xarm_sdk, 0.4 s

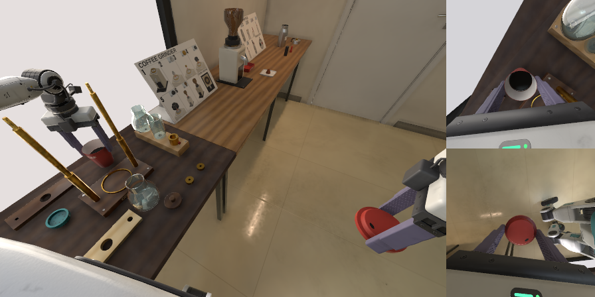R 349 -251 188, 0 0 -100, -87 49 0, 86. L 440 590 75, -1 -1 -100, 48 -88 0, 79. Base. Camera 147 21 541, 66 18 -73, 27 -96 0
right.set_servo_cartesian([349.3, -251.2, 188.0, 179.8, 0.0, -119.5])
right.set_gripper_position(570)
left.set_servo_cartesian([439.7, 589.9, 74.9, 179.9, 0.5, 28.6])
left.set_gripper_position(524)
base.move(0.0, 0.0, 0.0)

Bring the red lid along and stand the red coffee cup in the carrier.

right.set_gripper_position(483)
left.set_servo_cartesian([440.4, 589.0, 88.9, 179.9, 0.6, 28.6])
left.set_gripper_position(497)
base.move(-0.2, 0.0, 0.0)
